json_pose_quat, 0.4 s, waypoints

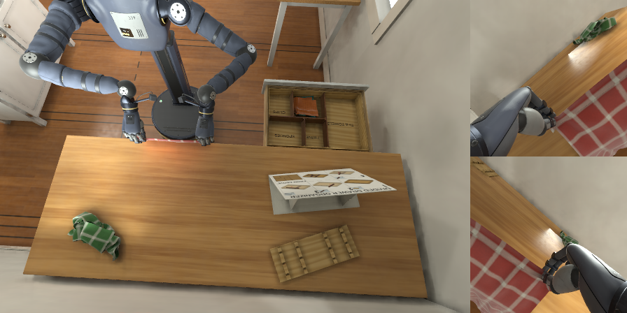R 561 61 285, 17 1 -99, 98 7 17, 0, tips 16 42 123, 21 57 125, 5 56 125, -12 52 122, -28 54 109. L 563 334 284, 17 -1 -99, -98 7 -17, 0, tips 14 -39 125, 21 -51 126, 4 -49 126, -12 -47 121, -27 -49 109. Base. Camera 922 488 1202, -30 0 -95, -5 100 1
{"right": {"position": [0.561, 0.061, 0.285], "rotation": [0.057, 0.680, 0.729, 0.062], "gripper": 0.000, "thumb": [0.016, 0.042, 0.123], "index": [0.021, 0.057, 0.125], "middle": [0.005, 0.056, 0.125], "ring": [-0.012, 0.052, 0.122], "little": [-0.028, 0.054, 0.109]}, "left": {"position": [0.563, 0.334, 0.284], "rotation": [0.058, -0.678, 0.730, -0.063], "gripper": 0.000, "thumb": [0.014, -0.039, 0.125], "index": [0.021, -0.051, 0.126], "middle": [0.004, -0.049, 0.126], "ring": [-0.012, -0.047, 0.121], "little": [-0.027, -0.049, 0.109]}, "base": [0.000, 0.000, 0.000]}

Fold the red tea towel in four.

{"right": {"position": [0.626, 0.059, 0.266], "rotation": [0.058, 0.680, 0.729, 0.064], "thumb": [0.017, 0.053, 0.118], "index": [0.020, 0.049, 0.122], "middle": [0.005, 0.053, 0.123], "ring": [-0.012, 0.053, 0.122]}, "left": {"position": [0.627, 0.334, 0.265], "rotation": [0.061, -0.678, 0.730, -0.064], "thumb": [0.017, -0.059, 0.118], "index": [0.020, -0.039, 0.121], "middle": [0.004, -0.044, 0.123], "little": [-0.028, -0.049, 0.109]}}
